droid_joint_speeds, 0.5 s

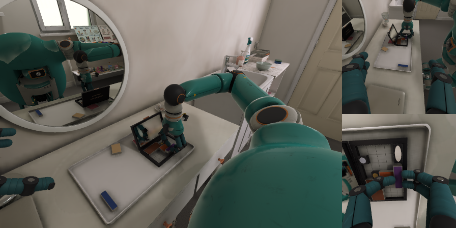R joints 90 82 -54 134 -88 90 79, 393 -221 810, 0 0 -100, -100 9 0, 11, tips 0 -16 130, 12 13 131, -12 13 131. L joints 67 67 11 116 -59 89 -116, 429 169 1055, 7 -84 -54, -100 -3 -8, 126, tips 0 75 145, 12 -74 147, -12 -74 147. Torso joints 343. Base. Camera 125 177 1266, 49 -70 -52, -80 -59 4

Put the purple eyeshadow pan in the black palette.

[-0.03, 0.00, -0.01, 0.01, -0.03, -0.02, 0.02, 1.00, 0.000, 0.000, 0.000, 0.000, 0.000, 0.000, 0.000, 0.000, 0.000, 0.00, 0.00, 0.00, 0.00, 0.00, 0.00, 0.00, 0.00, 0.000, 0.000, 0.000, 0.000, 0.000, 0.000, 0.000, 0.000, 0.000, 0.000, 0.000, 0.000, 0.000]
